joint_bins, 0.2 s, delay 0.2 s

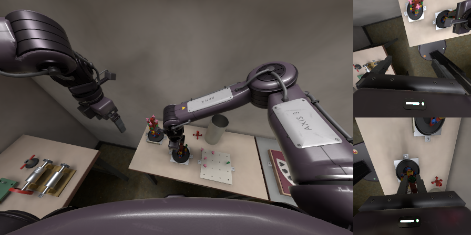R joints 96 6 -121 99 -62 -8 -76, 427 -4 150, 16 -4 -99, 96 -21 17, 21. L joints 152 49 -136 125 -75 33 124, 394 242 404, 0 0 -100, -50 -87 0, 110. Torso joints 854. Base. Camera 132 1 759, 62 -1 -78, -2 -100 0

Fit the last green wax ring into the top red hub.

128 128 128 128 128 128 128 76 128 128 128 128 128 128 128 255 128 128 128 128
